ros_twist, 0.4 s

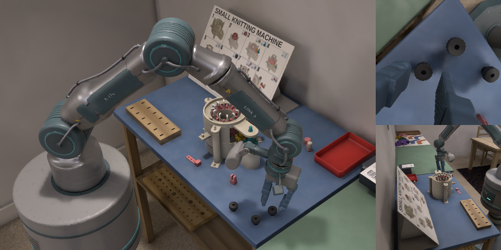R 406 -392 53, -10 16 -98, -49 85 19, 36. Base. Camera -309 -1098 1160, 43 64 -63, 79 -61 -8

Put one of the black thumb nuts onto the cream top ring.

twist: {linear: {x: 0.003, y: -0.007, z: -0.066}, angular: {x: -0.01, y: -0.01, z: 0.00}}
gripper: {position: 0.036}
cmd_vel: {linear: {x: 0.000, y: 0.000}, angular: {z: 0.000}}
